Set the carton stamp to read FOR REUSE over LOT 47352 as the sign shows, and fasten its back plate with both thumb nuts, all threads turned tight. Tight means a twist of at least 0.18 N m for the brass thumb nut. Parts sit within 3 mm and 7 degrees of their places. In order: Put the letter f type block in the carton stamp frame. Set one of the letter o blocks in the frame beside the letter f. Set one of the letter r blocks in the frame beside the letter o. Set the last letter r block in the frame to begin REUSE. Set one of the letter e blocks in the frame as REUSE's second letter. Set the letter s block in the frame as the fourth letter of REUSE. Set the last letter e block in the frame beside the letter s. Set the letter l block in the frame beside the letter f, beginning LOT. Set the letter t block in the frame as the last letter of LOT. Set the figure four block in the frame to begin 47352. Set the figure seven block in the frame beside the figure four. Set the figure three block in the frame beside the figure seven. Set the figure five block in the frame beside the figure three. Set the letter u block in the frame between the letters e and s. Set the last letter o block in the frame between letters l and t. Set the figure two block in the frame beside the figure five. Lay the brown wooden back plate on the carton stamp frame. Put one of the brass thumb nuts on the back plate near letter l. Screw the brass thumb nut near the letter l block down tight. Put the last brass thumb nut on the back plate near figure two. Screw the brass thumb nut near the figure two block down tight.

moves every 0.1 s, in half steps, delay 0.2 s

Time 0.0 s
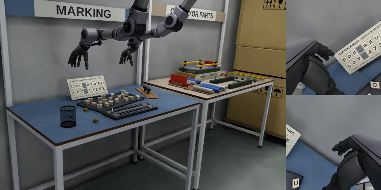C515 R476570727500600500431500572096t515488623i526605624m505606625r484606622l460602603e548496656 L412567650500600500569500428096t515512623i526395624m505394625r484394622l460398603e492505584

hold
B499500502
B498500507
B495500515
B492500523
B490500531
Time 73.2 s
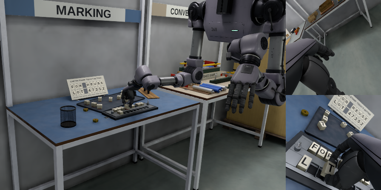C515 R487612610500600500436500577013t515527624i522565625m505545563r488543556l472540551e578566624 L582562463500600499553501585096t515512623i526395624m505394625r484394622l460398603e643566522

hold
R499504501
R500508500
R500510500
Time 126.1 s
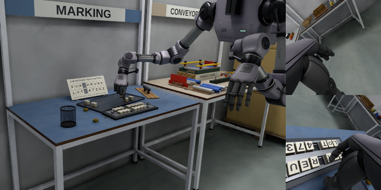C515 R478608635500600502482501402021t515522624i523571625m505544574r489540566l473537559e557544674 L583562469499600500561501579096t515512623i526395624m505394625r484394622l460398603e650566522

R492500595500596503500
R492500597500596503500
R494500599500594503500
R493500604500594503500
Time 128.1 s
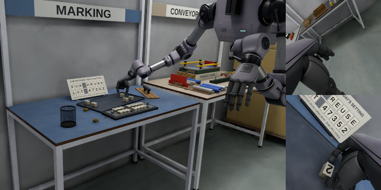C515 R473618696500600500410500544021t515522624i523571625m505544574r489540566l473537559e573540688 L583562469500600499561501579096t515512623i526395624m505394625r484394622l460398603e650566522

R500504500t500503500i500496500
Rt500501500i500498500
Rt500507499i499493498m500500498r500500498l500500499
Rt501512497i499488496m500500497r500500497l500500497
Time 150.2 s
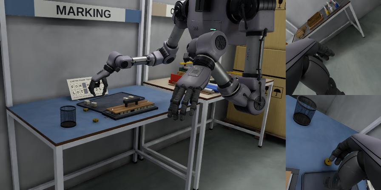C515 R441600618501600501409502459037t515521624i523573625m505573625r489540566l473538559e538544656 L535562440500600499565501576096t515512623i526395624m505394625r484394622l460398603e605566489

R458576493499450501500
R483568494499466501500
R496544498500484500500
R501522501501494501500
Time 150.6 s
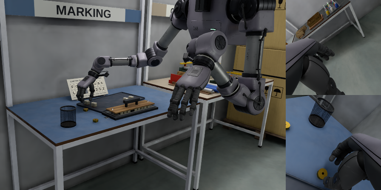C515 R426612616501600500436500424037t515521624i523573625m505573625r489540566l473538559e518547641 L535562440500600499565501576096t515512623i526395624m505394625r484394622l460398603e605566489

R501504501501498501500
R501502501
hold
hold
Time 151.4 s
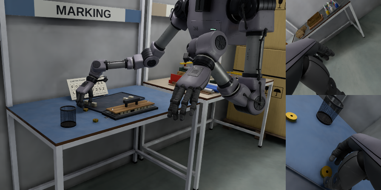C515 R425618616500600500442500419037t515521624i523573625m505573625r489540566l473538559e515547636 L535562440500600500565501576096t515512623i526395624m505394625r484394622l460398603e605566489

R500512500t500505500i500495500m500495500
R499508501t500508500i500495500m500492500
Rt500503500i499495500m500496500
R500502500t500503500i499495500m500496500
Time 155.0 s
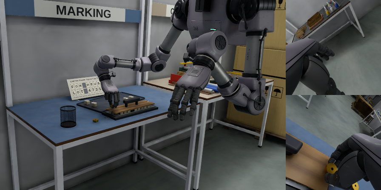C515 R466610599500600500563500422021t515529624i522564625m505565625r488542556l472540551e525553634 L535562440500600500565501576096t515512623i526395624m505394625r484394622l460398603e605566489

R499508501
R500506500
hold
R500502500
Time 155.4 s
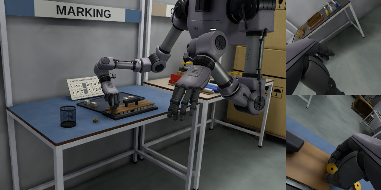C515 R466612599500600500563500422021t515529624i522564625m505565625r488542556l472540551e525554633 L535562440500600499565501576096t515512623i526395624m505394625r484394622l460398603e605566489

R500500500
hold
Rt500514496r500501500
R500500500500524500500t501519494i499492497m500490496
R500502500500556500500
R501502499499588501500
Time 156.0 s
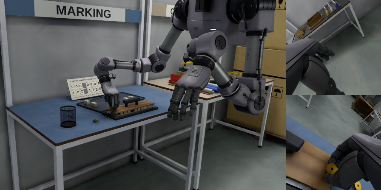C515 R466612599500600500562500421021t515529624i522564625m505564625r488543556l472540551e525554633 L535562440500600500565501576096t515512623i526395624m505394625r484394622l460398603e605566489

R501502499499608501500
R501502499499612501500
R501502499500608500500
R501502499499606501500
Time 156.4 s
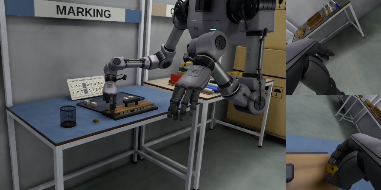C515 R466613599500600500500500400020t515529624i522564625m505564625r488543556l472540551e536550647 L535562440500600500565501576096t515512623i526395624m505394625r484394622l460398603e605566489

R501502499500600503500
R501502499500602503500
R500502497501604501500
R500502497501612501500
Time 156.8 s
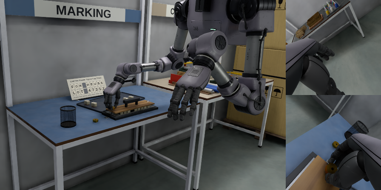C515 R466613599501600500432500427020t514529624i522564625m505565625r488543556l472540551e553551650 L535562440500600500565501576096t515512623i526395624m505394625r484394622l460398603e605566489

R500502497501616501500
R500502497500616500500
R499502499501620499500
R500502500503620500500
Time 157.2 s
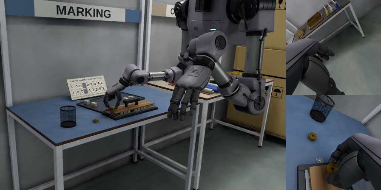C515 R466613598500600499400500501020t514529624i522564625m505565625r488543556l472540551e567561628 L535562440500600499565501576096t515512623i526395624m505394625r484394622l460398603e605566489

R499502499503620500500
R499502499501622499500
R500502500501618499500t503517495i499493498m500490496
R501502499503608497500t501508498i500497499m500496498
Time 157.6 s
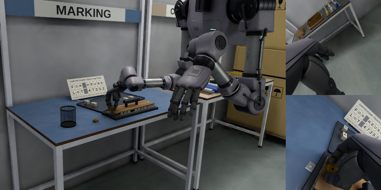C515 R466613598499600499436501577020t514529624i522564625m505565625r488543556l472540551e563566603 L535562440500600499565501576096t515512623i526395624m505394625r484394622l460398603e605566489

R501500499503592497500t499500500i500501500m500500501
R501500499501540499500t500499500m500501500
R501502499500474497500t500499500
R504502499500426497500t500499500i500501500m500500499
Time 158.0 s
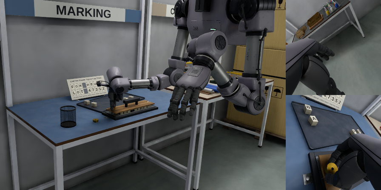C515 R465613598499600500502500600023t514528624i522565625m505566626r488543556l472540551e546565593 L535562440499600499565501576096t515512623i526395624m505394625r484394622l460398603e605566489

R503500497500402500500t500498500i500502500m500501500
R503500497500394500500t500496500i500504500m500504500
R503500500500388500500
R501500501500388500500t500498500i500502500m500503500
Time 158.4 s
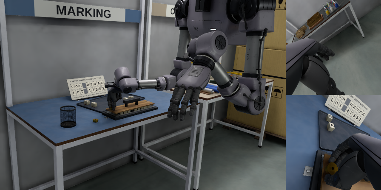C515 R466613598500600500450500587027t514526624i522568625m505568625r488543556l472540551e555566596 L535562440500600500565501576096t515512623i526395624m505394625r484394622l460398603e605566489

R501498501499392501500i500499500m500501500r500499502l500499502
R501498501499390501500i500500501r500498506l500499504
R501498501499390501500i500501500r500497507l501498505
R501500501499392501500i500501500r500498506l500498505
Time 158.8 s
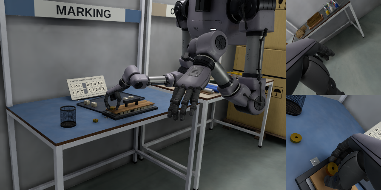C515 R466613598501600500403501523032t514523624i522569625m505571625r488542557l472539552e567565613 L535562440500600500565501576096t515512623i526395624m505394625r484394622l460398603e605566489

R500498500499394501500r500499504l500499504
R499498501497398500500r500500503l500500503
R500498503499400499500
R500498503499408499500
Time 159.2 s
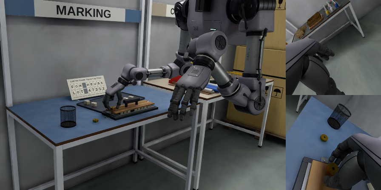C515 R467613598500600501415500448033t514523624i523570625m505571625r489540565l473537558e564558638 L535562440500600500565501576096t515512623i526395624m505394625r484394622l460398603e605566489

R499500501499408499500
R499500501499404499500
R499498501499400499500t501500500
R497498500499394499500t501501500
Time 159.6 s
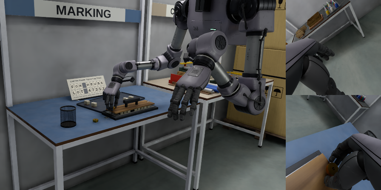C515 R467613599500600501467501406033t514523624i523570625m505571625r489540566l473538559e548549652 L535562440500600500565501576096t515512623i526395624m505394625r484394622l460398603e605566489

R497498500499390499500t501506499i500497499m500497499r500500499l500500499
R497498500499398499500t500501500i500498500m500498500r500500501l500500501
R499498499500412497500t500503500i500496500m500495500r500500501l500500501
R500498500500442497500t500497501
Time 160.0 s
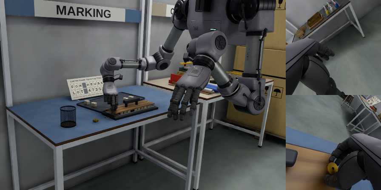C515 R466613599499600500541500409028t515526624i522569625m505570625r489540565l473538559e532552643 L535562440500600499565501576096t515512623i526395624m505394625r484394622l460398603e605566489

R499498499500474497500i500496500m500496500
Ri500496500m500496500
Ri500501500m500498500
Rt500508498i500498499m500498499r500500499l500500499
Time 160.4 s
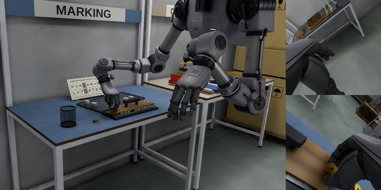C515 R466613599500600499570499428027t515524625i522566625m505565625r489540567l473538560e524554631 L535562440500600499565501576096t515512623i526395624m505394625r484394622l460398603e605566489

Rt501516496i500494498m500495498r500500497l500500497
Rt501519495i499492498m500493497
R501498501500522500500t501512497i500494499m500495498r500500497l500500497
R503500500501554501500m500494498r500500497l500500498
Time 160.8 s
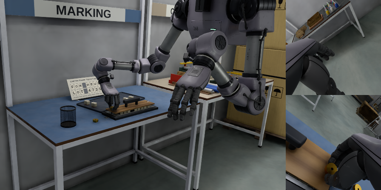C515 R466613599500600500570500428022t515528624i522565625m505564625r489540565l473538558e523554630 L535562440500600500565501576096t515512623i526395624m505394625r484394622l460398603e605566489

R503500500501580501500t502512497i499493498r500500497l500500498
R503500500500598500500t502514496i499492498m500493497r500500497l500500498
R503500500499606499500t503517496i499491498m500492497r500500497l500500498
R503500500499606501500t503518495l500501498
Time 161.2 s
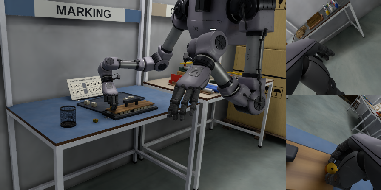C515 R466613599500600501533501406022t515528624i522565625m505564625r489540561l473538555e529552639 L535562440499600500565501576096t515512623i526395624m505394625r484394622l460398603e605566489

R504500499499602501500i499491497r500501497l500501498
R504500499499598501500i499490497l500501498
R503500497499592501500m500491497
R502500496500592503500r500501499l500501499
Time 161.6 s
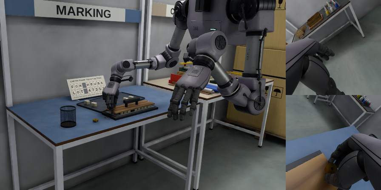C515 R466613599501600501460501409021t515529624i522565625m505564625r488541557l473539553e545549652 L535562440500600500565501576096t515512623i526395624m505394625r484394622l460398603e605566489

R502500496501596501500
R502500496501602501500
R502500496501608501500
R502500496501608501500
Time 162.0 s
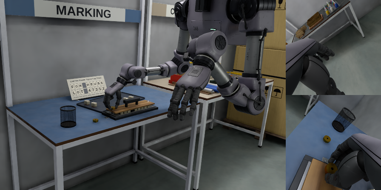C515 R466613599501600500410501456021t515529624i522565625m505564625r488542556l472540551e561556642 L535562440499600500565501576096t515512623i526395624m505394625r484394622l460398603e605566489

R499500496501612501500
R499500496501612501500
R499500496500610500500
R499500496501610499500
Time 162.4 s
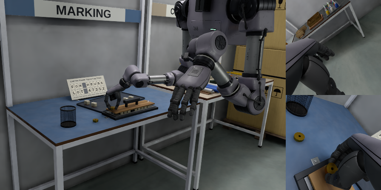C515 R466613599500600500406500533021t515529624i522565625m505564625r488542556l472540551e568564617 L535562440500600499565501576096t515512623i526395624m505394625r484394622l460398603e605566489

R499500496501610499500
R497500494501612499500t503515495i499491497m500492496r500501500
R497500497501602499500t501507499i500496499m500496499
R497498497501584499500t500499500i500500501m500500501r500499500
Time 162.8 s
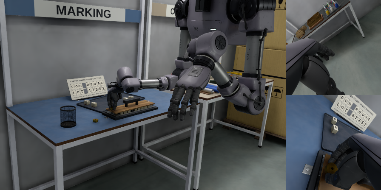C515 R466613599500600499458501591021t515529624i522565625m505564625r488542556l472540551e558566599 L535562440500600499565501576096t515512623i526395624m505394625r484394622l460398603e605566489

R499498496500536500500i500501500m500501500r500499500
R499500496500474500500t500499500
R503502497500426500500i500501499m500500499
R504500499500402500500t500498500i500501500m500501500
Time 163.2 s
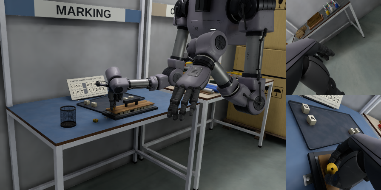C515 R465613598499600500498500600025t514527624i522567626m505567626r488542556l472540551e545565593 L535562440499600499565501576096t515512623i526395624m505394625r484394622l460398603e605566489

R501500499500392500500t500496500i500504500m500503500
R501500499500390500500m500504500
R501500499500390500500m500503499
R501500501499392501500m500502500r500499504l500499504
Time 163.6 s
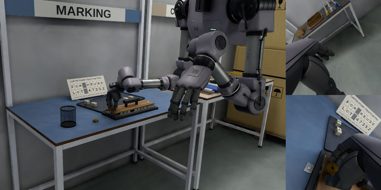C515 R466613598501600500433500574030t514524624i523570625m505569626r488542556l472540551e560566600 L535562440500600500565501576096t515512623i526395624m505394625r484394622l460398603e605566489

R503498503499390501500r500499505l501498505
R503498503499388501500r500500507l501498505
R501498501499392501500r500499506l500499504
R499498501497394500500l500500503
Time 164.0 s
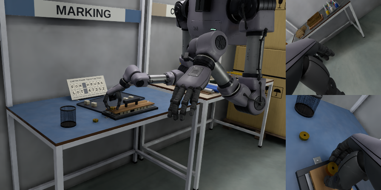C515 R467613598500600501400500503034t514523624i523571625m505571625r489541560l473538555e568563619 L535562440500600500565501576096t515512623i526395624m505394625r484394622l460398603e605566489

R499500501499400499500
R500500503499402499500r500500501l500500501
R500498503499406499500
R499498501497408497500
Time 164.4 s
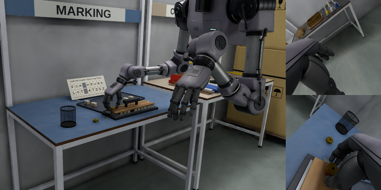C515 R467613599499600501425501433034t514523624i523571625m505572625r489540565l473538559e560555643 L535562440500600500565501576096t515512623i526395624m505394625r484394622l460398603e605566489

R499498501497406497500
R499498501499398499500i500499500m500499500
R499498501500396497500t501502500
R497498500500394497500t501507499i500496499m500496499r500500499l500500499
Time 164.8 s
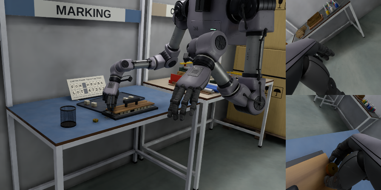C515 R467613599499600501486501401034t514523624i523571625m505571625r489540566l473537559e544549652 L535562440500600499565501576096t515512623i526395624m505394625r484394622l460398603e605566489

R499498499500398497500t500501500i500498500m500498500r500500501l500500501
R499498499500412497500t500503500i500496500m500495500r500500501l500500501
R500498500500444497500t500502500i500497500m500496500
R501498501500474497500t500503500i500495500m500495500
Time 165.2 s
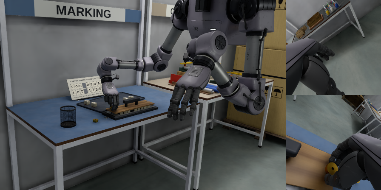C515 R466613599499600500556501417027t515526624i522569625m505568625r489540566l473537559e528553638 L535562440500600499565501576096t515512623i526395624m505394625r484394622l460398603e605566489

Rt500498500i500496500m500495500
Ri500496500m500501500
R500500500501500499500t500507498i500498499m500497498r500500499l500500499
Rt501515497i500495498m500494497r500500497l500500497
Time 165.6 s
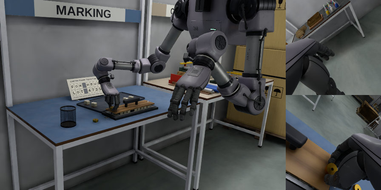C515 R466613599500600499570500428024t515526624i522564625m505564626r489540566l473537560e524554631 L535562440500600499565501576096t515512623i526395624m505394625r484394622l460398603e605566489

R499500501500510500500t501515497
R500500500500538500500t501513497i500494498m500493498r500500497l500500497
R500500500500566500500r500500497l500500498
R503500500500590500500r500500497l500500498
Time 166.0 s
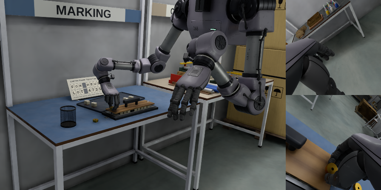C515 R466613599500600500565500424021t515528624i522564625m505565625r489540564l473537557e524554631 L535562440500600500565501576096t515512623i526395624m505394625r484394622l460398603e605566489

R503500500500604500500t501513496i499493498m500492497r500500497l500500498
R503500500500608500500t501516496i499492498m500491497r500500497l500500498
R501500499499604501500t502518495i499491498m500490496l500501498
R501500499499598501500r500501498l500501498
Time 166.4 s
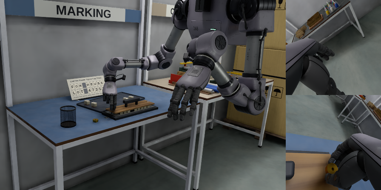C515 R466613599501600501504501400021t515529624i522564625m505565625r489540560l473537554e535550646 L535562440500600500565501576096t515512623i526395624m505394625r484394622l460398603e605566489

R501500499500592503500r500501498l500501498
R503500497500592503500i499491497
R503500497500596503500
R500500497501600501500m500489496r500501499l500501499
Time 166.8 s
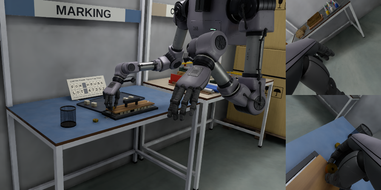C515 R466613599501600500438501421020t515529624i522563625m505565625r488541557l473539552e551550651 L535562440499600500565501576096t515512623i526395624m505394625r484394622l460398603e605566489

R500500497501604501500
R499500499501608501500
R499500499503610500500
R499500499503610500500
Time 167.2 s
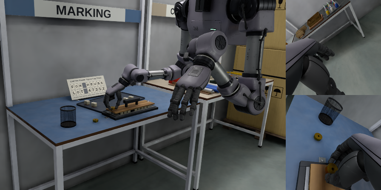C515 R466613598500600499401500483020t515529624i522563625m505565625r488542556l472540551e566559633 L535562440500600499565501576096t515512623i526395624m505394625r484394622l460398603e605566489

R499500499503612500500
R499500499503612500500
R499500499501610499500
R499500499501610499500
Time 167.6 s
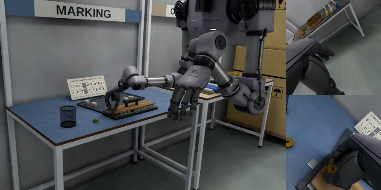C515 R466613598500600499419500559020t515529624i522563625m505564625r488542556l472540551e566565609 L535562440500600499565501576096t515512623i526395624m505394625r484394622l460398603e605566489

R500500497501608499500t502512497i500495498m500493497r500501500
R500500497501596499500t500503500i500499500m500498500r500501500
R500500497501566499500t500499500i500501500m500501500r500499500
R500500497501504499500r500499500
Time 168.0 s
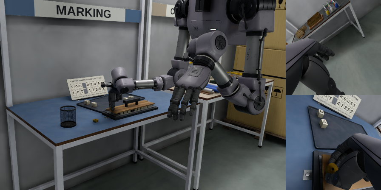C515 R466613599499600499484500599021t515529624i522564625m505565625r488543556l472540551e551566595 L535562440499600499565501576096t515512623i526395624m505394625r484394622l460398603e605566489

R503500497500446497500t500499500
R506502497500412497500t500498500i500501500m500500499
R504502499500396500500t500496500i500503500m500503500
R501500499500390500500t500495500i500505500m500505500r500499504l500499503
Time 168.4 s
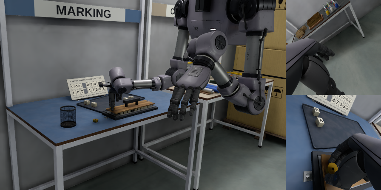C515 R466613598500600500476500597024t515527624i522566625m505567626r488542556l472540551e549566594 L535562440500600500565501576096t515512623i526395624m505394625r484394622l460398603e605566489

R503498500500392500500t500497500i501505500r500499505l501498505
R503498500499390501500i500503500m500501500r500498506l500498506
R501500501499390501500r500499506l500499505
R501500501499390501500i500499500
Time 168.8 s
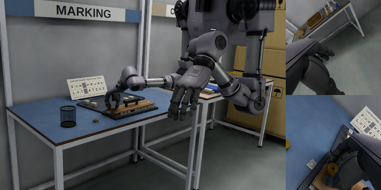C515 R466613598501600500414501551034t515523624i523571625m505572626r489541560l473538555e564566605 L535562440500600500565501576096t515512623i526395624m505394625r484394622l460398603e605566489

R501498501499390501500l500500502
R501498501499390501500r500500501
R500500503499396499500
R500500503499402499500
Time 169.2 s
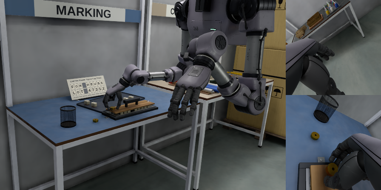C515 R467613598500600501404500474033t514523624i523571625m505571626r489540565l473537559e567561629 L535562440500600500565501576096t515512623i526395624m505394625r484394622l460398603e605566489

R499498501499406499500
R499498501499408499500
R499498501499408499500
R497498503499402499500
